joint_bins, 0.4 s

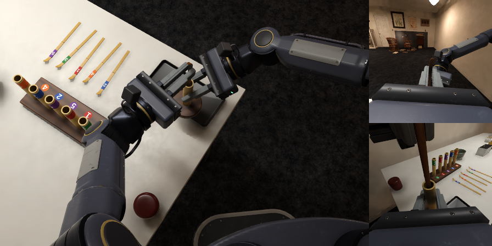R joints -12 69 26 66 27 47 79, 501 238 170, -21 87 -45, 97 26 3, 24. L joints 36 17 7 114 82 66 36, 493 235 293, 65 -76 -8, -76 -65 -4, 9. Torso joints 508. Camera 168 269 901, 33 -3 -94, -10 -100 0

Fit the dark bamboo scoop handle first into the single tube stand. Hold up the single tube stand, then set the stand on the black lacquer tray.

128 128 128 128 128 128 128 0 140 152 133 129 130 127 102 14 128
